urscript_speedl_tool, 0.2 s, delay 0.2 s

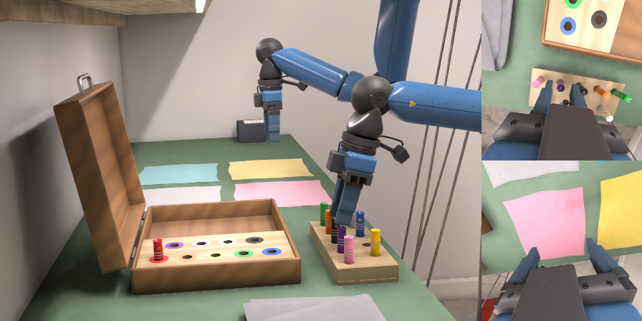R 74 288 1592, 0 100 0, -8 0 100, 94. L 171 344 1035, -26 97 -2, -7 0 100, 36. Base. Camera 449, -1 22 98, 100 4 0

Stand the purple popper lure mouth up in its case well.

speedl(in_tool([0.000, 0.000, 0.000, 0.00, 0.00, 0.00]), a=5) # right
rq_move(0) # right
speedl(in_tool([-0.018, 0.000, 0.056, 0.00, 0.00, 0.00]), a=5) # left
rq_move(158) # left
set_base([0.000, 0.000, 0.00])
